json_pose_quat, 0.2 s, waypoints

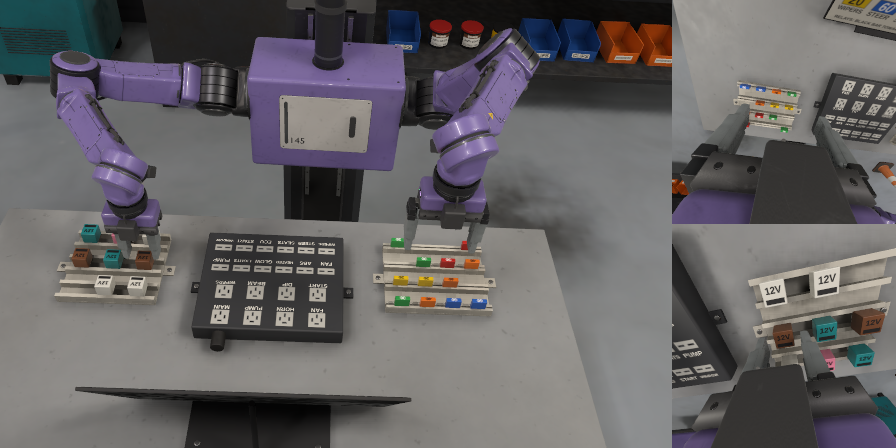R 445 -343 67, 0 0 -100, 2 -100 0, 46. L 547 203 257, 0 0 -100, 0 -100 0, 94. Base. Camera 1230 15 1030, -68 2 -74, -3 100 5
{"right": {"position": [0.445, -0.343, 0.067], "rotation": [0.001, 1.000, 0.009, -0.001], "gripper": 0.046}, "left": {"position": [0.547, 0.203, 0.257], "rotation": [0.000, 1.000, 0.000, 0.000], "gripper": 0.094}, "base": [0.000, 0.000, 0.000]}

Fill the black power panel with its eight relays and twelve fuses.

{"right": {"position": [0.445, -0.343, 0.042]}, "left": {"position": [0.547, 0.204, 0.257]}, "base": [0.000, 0.000, 0.001]}
